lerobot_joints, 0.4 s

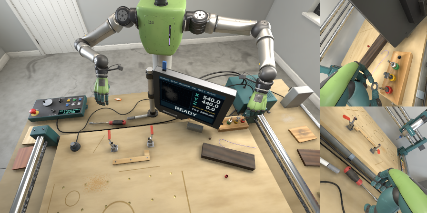R joints 34 59 -41 125 39 -73 34, 499 -257 142, 9 -12 -99, 96 28 5, 46, tips 15 16 124, 21 77 125, 4 77 125, -12 78 122, -27 80 110. L joints 72 89 -81 95 -87 44 161, 500 541 168, 4 14 -99, -94 35 1, 9, tips 18 -29 107, 18 -63 108, 7 -44 64, -10 -43 57, -21 -41 52. Camera 1066 165 884, -60 -10 -79, -16 99 -1
{"right_j1.pos": 33.8, "right_j2.pos": 59.1, "right_j3.pos": -40.8, "right_j4.pos": 124.8, "right_j5.pos": 38.6, "right_j6.pos": -73.1, "right_j7.pos": 34.1, "right_grip.pos": 48, "right_thumb_x.pos": 14.8, "right_thumb_y.pos": 16.0, "right_thumb_z.pos": 124.0, "right_index_x.pos": 21.1, "right_index_y.pos": 76.9, "right_index_z.pos": 125.3, "right_middle_x.pos": 3.7, "right_middle_y.pos": 77.2, "right_middle_z.pos": 124.8, "right_ring_x.pos": -12.5, "right_ring_y.pos": 77.7, "right_ring_z.pos": 121.9, "right_little_x.pos": -27.3, "right_little_y.pos": 80.1, "right_little_z.pos": 109.5, "left_j1.pos": 71.9, "left_j2.pos": 89.3, "left_j3.pos": -80.9, "left_j4.pos": 94.6, "left_j5.pos": -87.4, "left_j6.pos": 44.2, "left_j7.pos": 160.7, "left_grip.pos": 10, "left_thumb_x.pos": 17.9, "left_thumb_y.pos": -29.4, "left_thumb_z.pos": 106.8, "left_index_x.pos": 17.7, "left_index_y.pos": -62.8, "left_index_z.pos": 108.1, "left_middle_x.pos": 6.7, "left_middle_y.pos": -44.4, "left_middle_z.pos": 64.3, "left_ring_x.pos": -10.0, "left_ring_y.pos": -42.5, "left_ring_z.pos": 57.3, "left_little_x.pos": -21.4, "left_little_y.pos": -41.0, "left_little_z.pos": 52.2}

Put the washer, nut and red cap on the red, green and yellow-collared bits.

{"right_j1.pos": 33.8, "right_j2.pos": 59.1, "right_j3.pos": -40.8, "right_j4.pos": 124.8, "right_j5.pos": 38.5, "right_j6.pos": -73.1, "right_j7.pos": 34.1, "right_grip.pos": 48, "right_thumb_x.pos": 14.8, "right_thumb_y.pos": 15.9, "right_thumb_z.pos": 124.0, "right_index_x.pos": 21.1, "right_index_y.pos": 77.5, "right_index_z.pos": 125.2, "right_middle_x.pos": 3.7, "right_middle_y.pos": 77.2, "right_middle_z.pos": 124.7, "right_ring_x.pos": -12.5, "right_ring_y.pos": 77.9, "right_ring_z.pos": 122.0, "right_little_x.pos": -27.1, "right_little_y.pos": 79.4, "right_little_z.pos": 109.2, "left_j1.pos": 71.7, "left_j2.pos": 89.1, "left_j3.pos": -81.0, "left_j4.pos": 94.3, "left_j5.pos": -87.3, "left_j6.pos": 44.0, "left_j7.pos": 160.5, "left_grip.pos": 0, "left_thumb_x.pos": 17.5, "left_thumb_y.pos": -32.3, "left_thumb_z.pos": 105.4, "left_index_x.pos": 18.9, "left_index_y.pos": -58.2, "left_index_z.pos": 106.6, "left_middle_x.pos": 6.7, "left_middle_y.pos": -44.4, "left_middle_z.pos": 64.2, "left_ring_x.pos": -10.1, "left_ring_y.pos": -42.8, "left_ring_z.pos": 57.2, "left_little_x.pos": -21.0, "left_little_y.pos": -41.0, "left_little_z.pos": 52.1}
